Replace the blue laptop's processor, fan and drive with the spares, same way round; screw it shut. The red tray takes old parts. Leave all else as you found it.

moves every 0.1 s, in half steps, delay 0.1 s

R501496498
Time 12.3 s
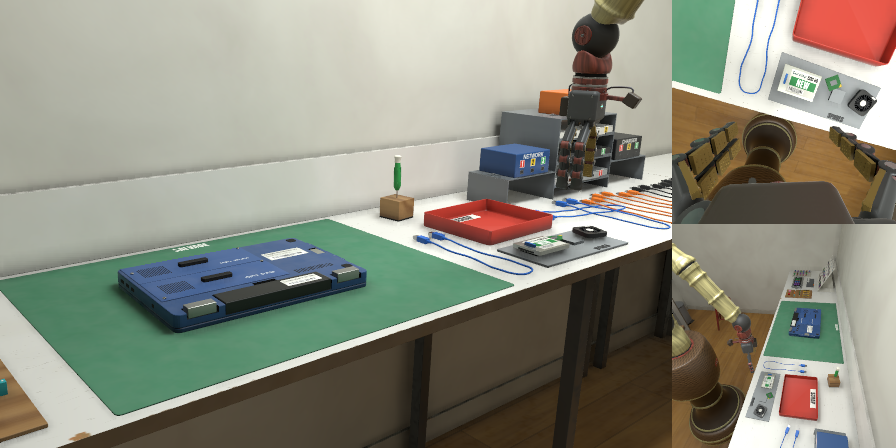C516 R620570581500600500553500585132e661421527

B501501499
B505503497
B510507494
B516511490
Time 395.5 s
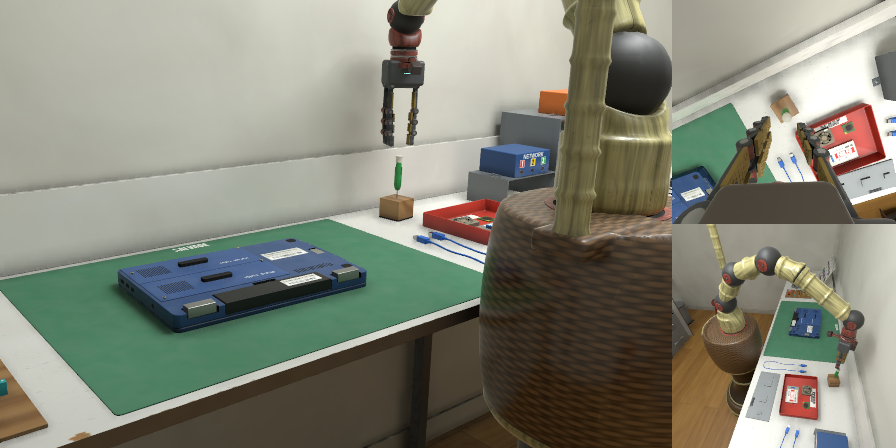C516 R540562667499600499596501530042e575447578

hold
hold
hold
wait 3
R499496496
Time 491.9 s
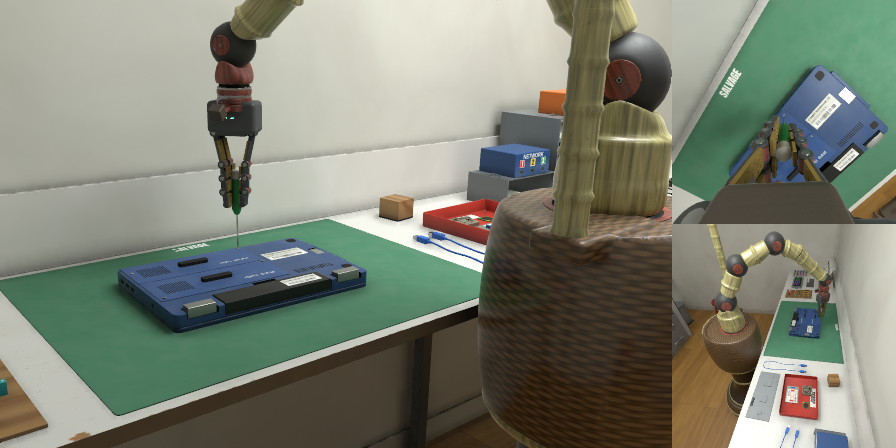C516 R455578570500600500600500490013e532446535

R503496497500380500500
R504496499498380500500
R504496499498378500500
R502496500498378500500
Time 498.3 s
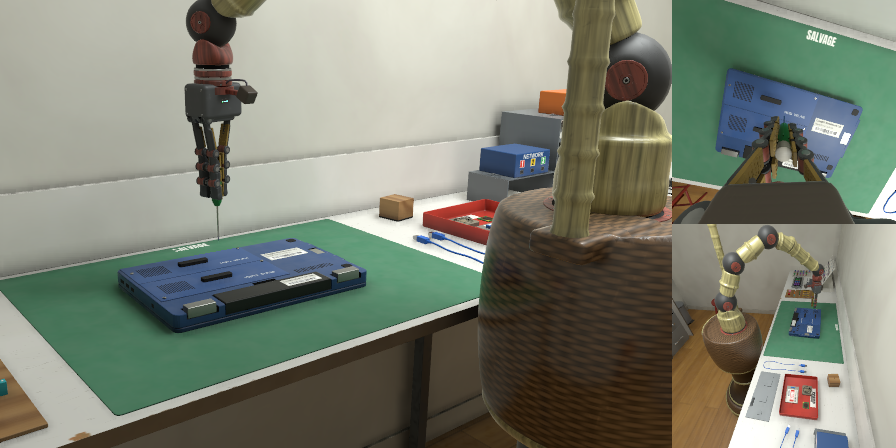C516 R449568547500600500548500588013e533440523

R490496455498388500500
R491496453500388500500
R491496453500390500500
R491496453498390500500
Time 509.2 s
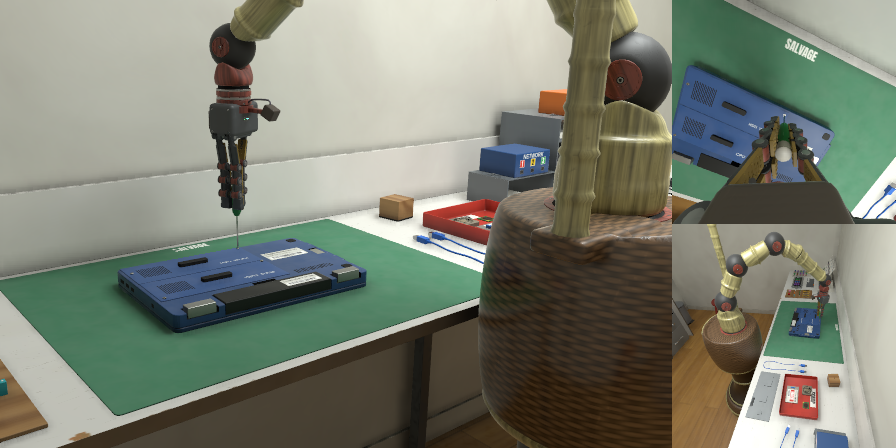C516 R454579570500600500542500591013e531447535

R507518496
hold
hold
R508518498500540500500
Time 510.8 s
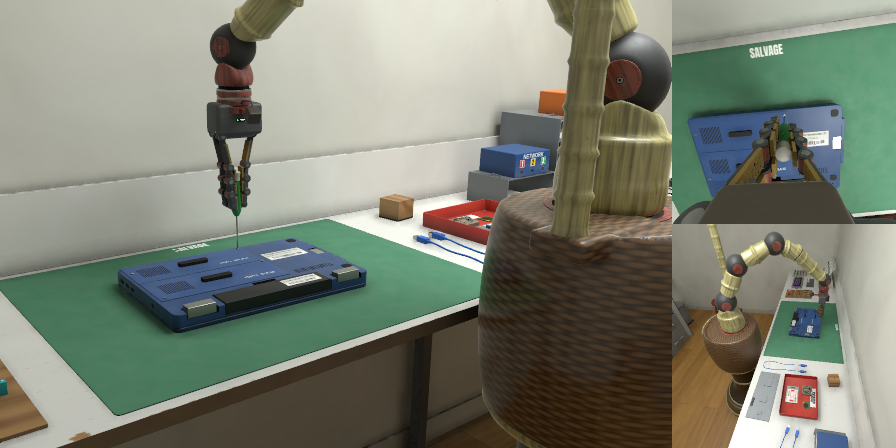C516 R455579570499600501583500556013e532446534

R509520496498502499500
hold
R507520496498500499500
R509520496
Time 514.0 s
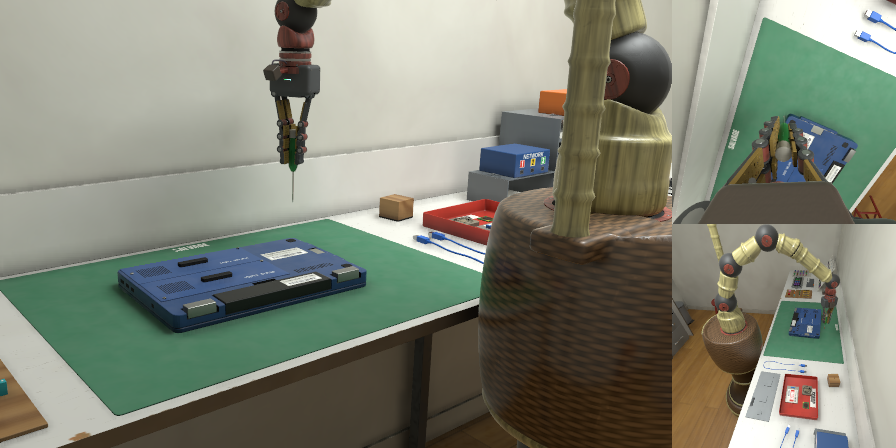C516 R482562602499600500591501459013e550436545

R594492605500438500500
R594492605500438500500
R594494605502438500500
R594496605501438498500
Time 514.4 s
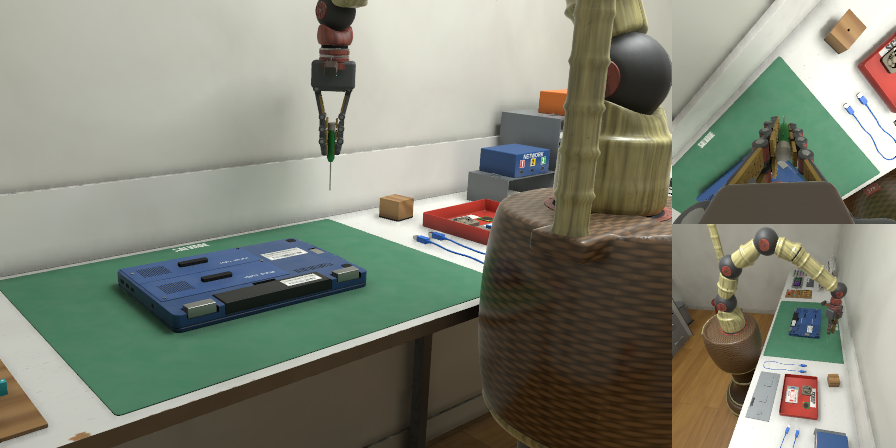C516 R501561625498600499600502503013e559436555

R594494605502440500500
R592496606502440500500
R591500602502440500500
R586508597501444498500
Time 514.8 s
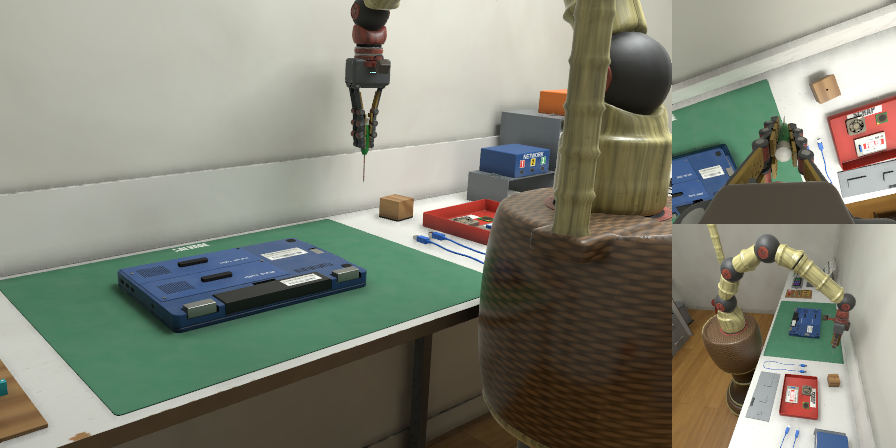C516 R521561647499600499589502545013e566440566

R581516592502450500500
R567530577502462500500
R552538556502474500500
R530536530502486500500
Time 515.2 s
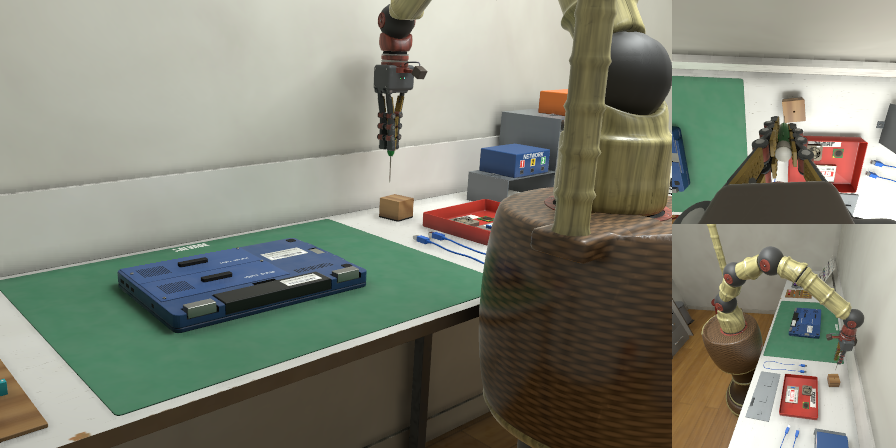C516 R536566665500600498571502571013e572448578

R511526512
R502512500
R499502496
hold
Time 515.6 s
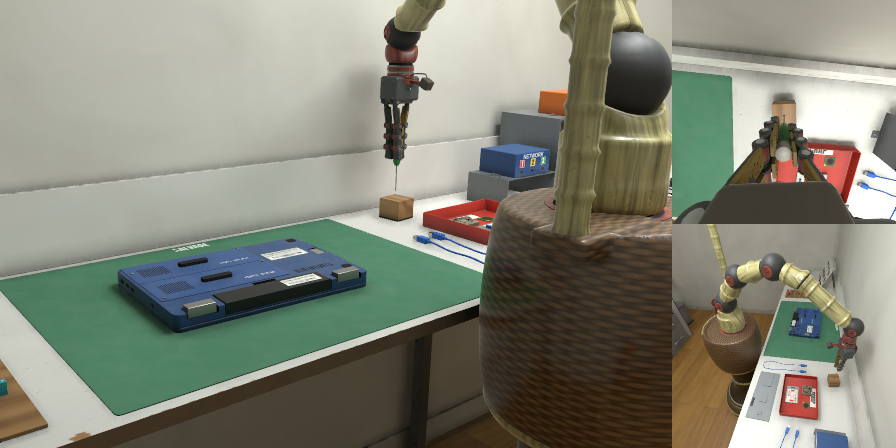C516 R539571669500600499568501573013e573453582

hold
hold
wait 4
R499496494
hold
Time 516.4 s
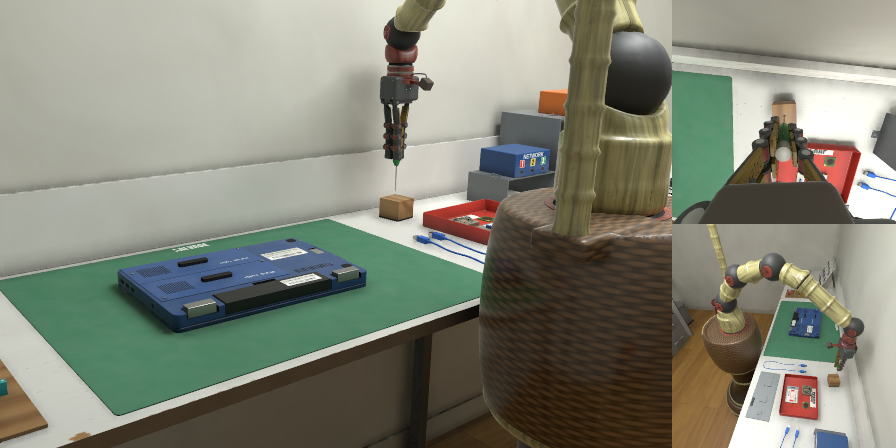C516 R539571669500600499568501573013e573453582

R499494494
hold
R499496496
hold
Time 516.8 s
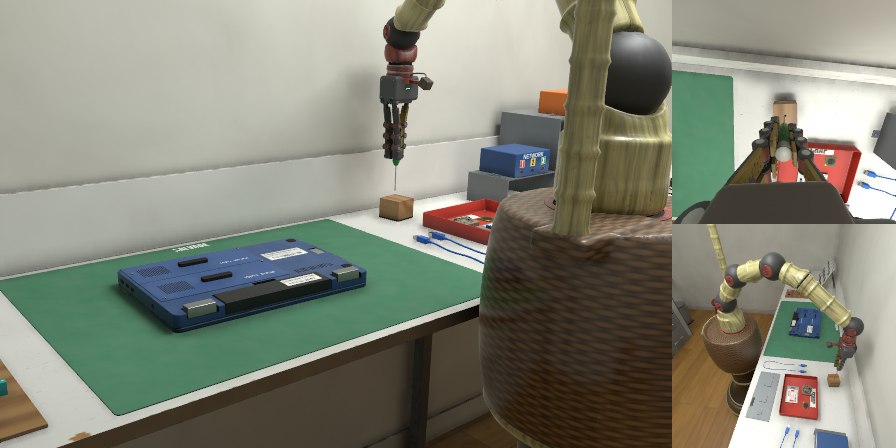C516 R539571668500600499568501573013e573452582

R503504495502500500500
R508512492504500499500
R508518490
R504518493
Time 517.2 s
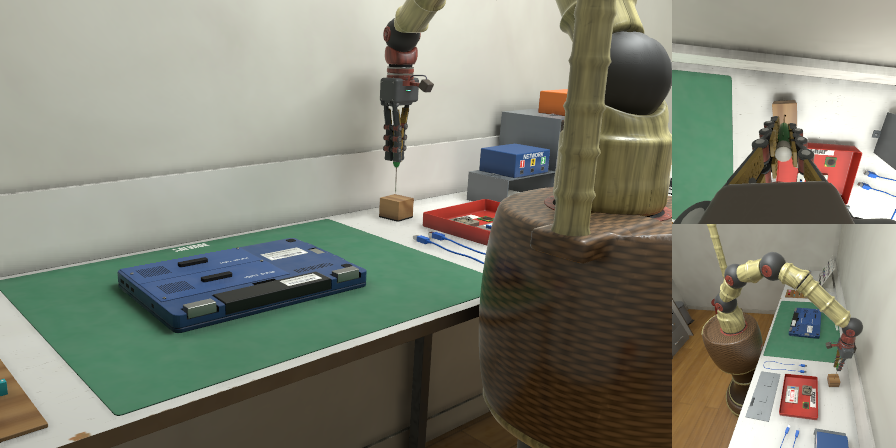C516 R539573668500600500568500573013e573452582

R501524496
R500532498
R500538498
R500540498
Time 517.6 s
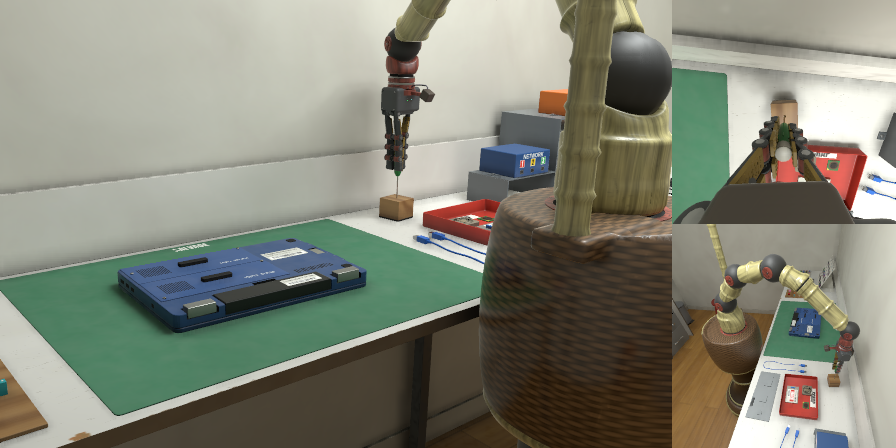C516 R540579667500600500568500573013e573455583

R501532496
R501522496
R500508498
hold
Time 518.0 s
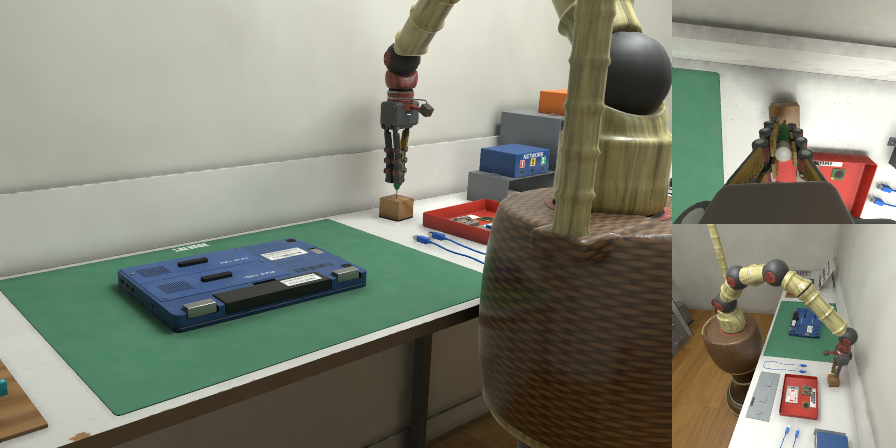C516 R540586667500600500568500573013e572459585

hold
R501498496500500500517
hold
hold
hold
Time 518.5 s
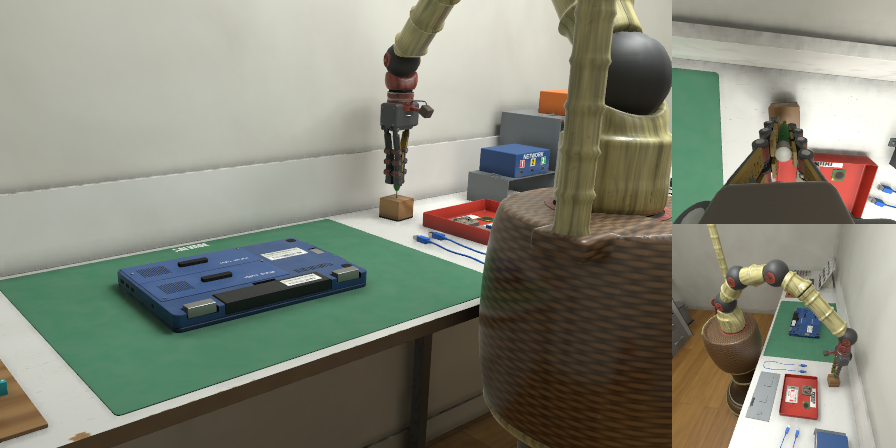C516 R540586667500600500568500573013e572459585

hold
hold
hold
hold
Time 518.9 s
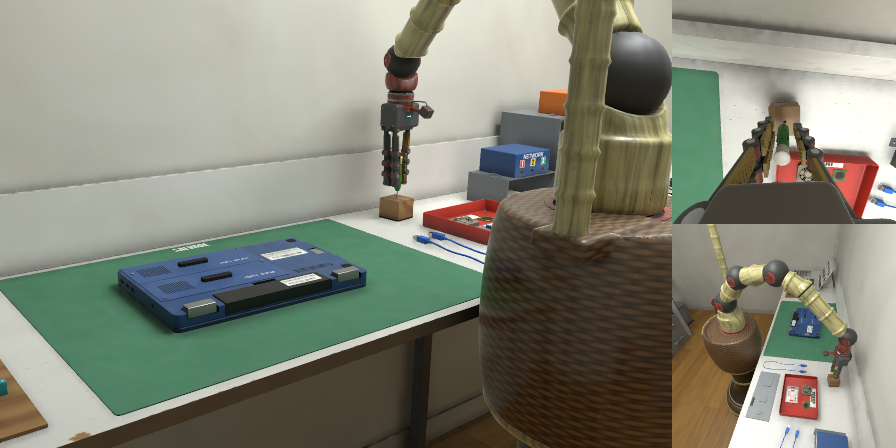C516 R540587667500600500568500573030e572459585

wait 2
R500478498500500500530
R500456498
R500418498
R499394496
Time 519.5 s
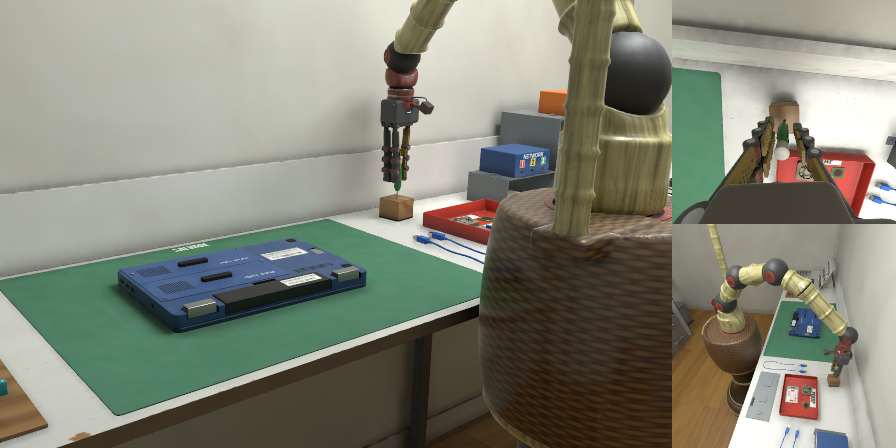C516 R540583667500600500568500573031e572457584

R500384498
R500400498
R500430498
R500454498
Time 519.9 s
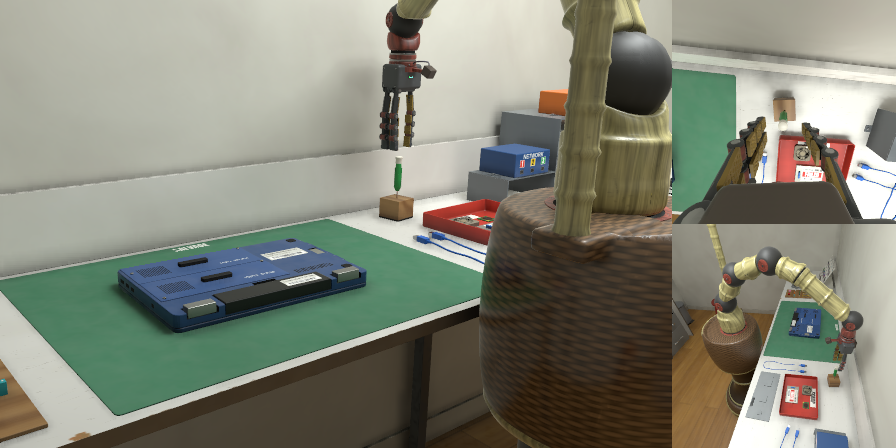C516 R540562667500600500568500573061e575447578

R501480496
R500490498
hold
hold
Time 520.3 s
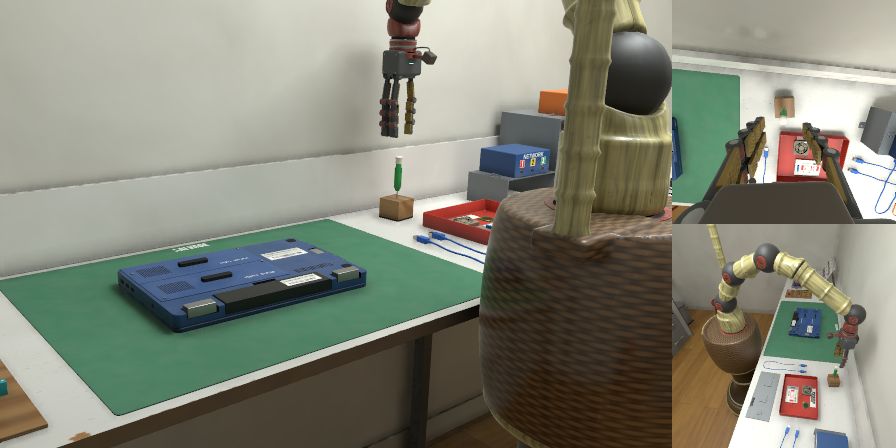C516 R540556667500600500568500573060e575445577

hold
hold
hold
hold
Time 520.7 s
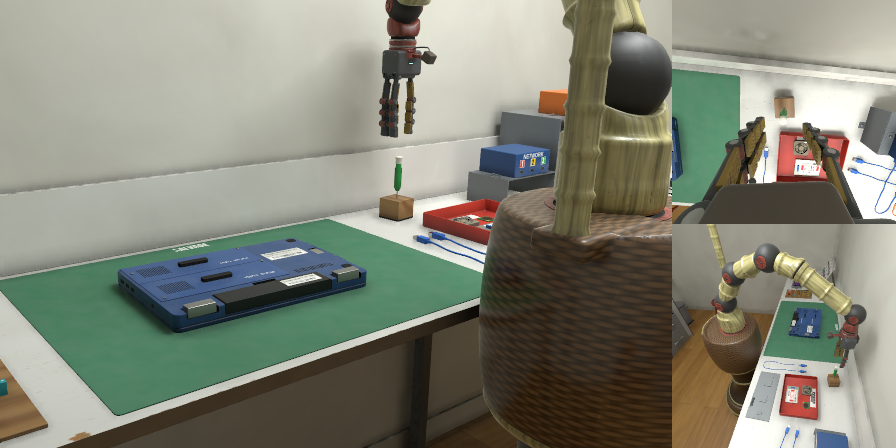C516 R540556667500600500568500573060e575445577

hold
hold
hold
hold
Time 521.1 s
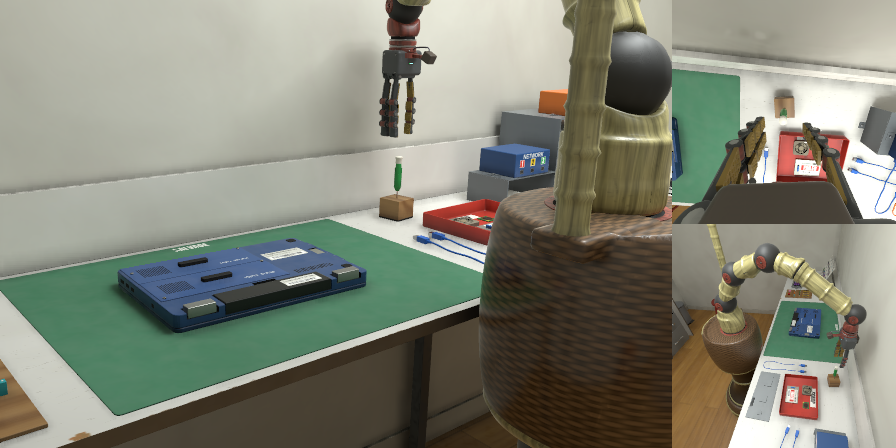C516 R540556667500600500568500573060e575445577

done
